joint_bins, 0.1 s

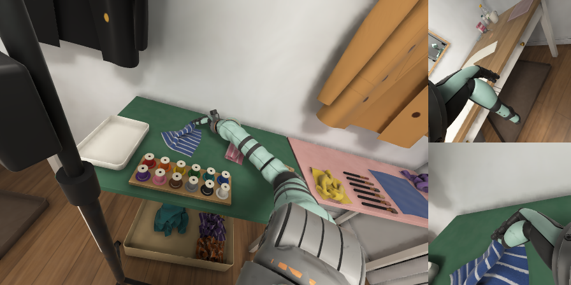R joints 8 61 19 83 69 -35 89, 578 -608 60, 78 42 -46, 41 -90 -14, 0, tips 9 39 101, 17 33 102, 3 51 103. L joints 90 63 -56 94 87 -97 90, 666 220 168, 0 0 -100, -99 -16 0, 81, tips 13 10 103, 18 -89 104, 3 -89 105. Torso joints 113. Base. Head -55 30. Camera 210 -75 501, 31 -71 -63, -78 -57 26

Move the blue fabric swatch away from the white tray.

128 128 128 128 128 128 128 0 128 128 128 128 128 128 128 128 128 128 128 128 128 128 128 128 255 128 128 128 128 128 128 128 128 128 128 128 128 128 128 128
